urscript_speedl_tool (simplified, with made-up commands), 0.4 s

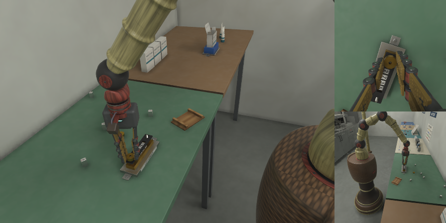R -155 550 575, 1 100 -1, -100 1 5, 25. Base. Camera 618, -4 57 82, 100 7 0

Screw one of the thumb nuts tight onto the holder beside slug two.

speedl(in_tool([0.000, 0.001, 0.000, -0.02, 0.00, 1.14]), a=5)
rq_move(219)
set_base([0.000, 0.000, 0.000])
